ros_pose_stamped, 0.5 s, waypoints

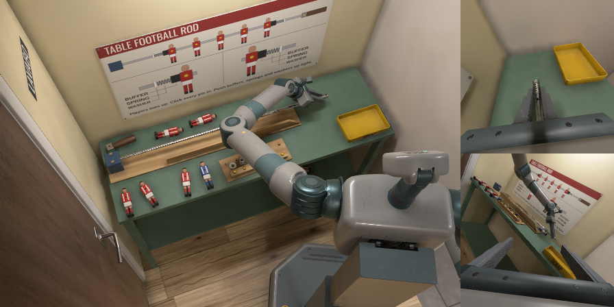R 345 -102 113, 60 79 -12, 73 -48 48, 128. L 732 142 67, 31 -67 -67, -91 -42 0, 19. Base. Camera -482 414 1791, 46 5 -89, 10 -100 -1
right_pose: {position: {x: 0.3449, y: -0.1019, z: 0.1133}, orientation: {x: -0.566, y: -0.489, z: -0.649, w: 0.139}}
right_gripper: {position: 0.1280}
left_pose: {position: {x: 0.7320, y: 0.1419, z: 0.0666}, orientation: {x: 0.770, y: -0.493, z: 0.343, w: 0.218}}
left_gripper: {position: 0.0188}
base: {forward: 0.0000, left: 0.0000, turn_left: 0.000}

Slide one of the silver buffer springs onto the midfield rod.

right_pose: {position: {x: 0.3447, y: -0.1016, z: 0.1134}, orientation: {x: -0.566, y: -0.489, z: -0.649, w: 0.139}}
left_pose: {position: {x: 0.7147, y: 0.1786, z: 0.0670}, orientation: {x: 0.770, y: -0.493, z: 0.342, w: 0.217}}
left_gripper: {position: 0.0000}
